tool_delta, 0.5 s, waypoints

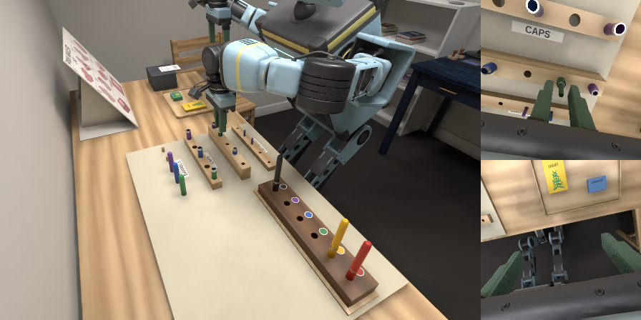R -73 289 1035, 0 100 0, -47 0 88, 110. L -52 445 715, -1 100 1, -46 -1 89, 22. Base. Camera 534, 1 63 78, 100 -2 0

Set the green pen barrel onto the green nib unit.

R500500500 L523480462500500466504 B500500500
